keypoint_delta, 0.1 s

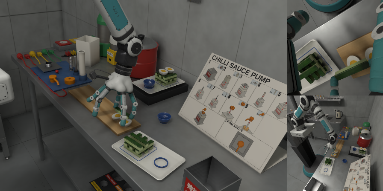R -88 564 886, -23 95 -21, 68 31 66, 136, tips 0 -75 148, 100 -32 140, 46 61 147, -46 60 147, -97 -31 141. Camera 672, 3 48 87, 100 -5 0

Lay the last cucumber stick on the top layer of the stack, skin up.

R536501458508502497498498496t500500500i504499497m497499500r502500501l499500500
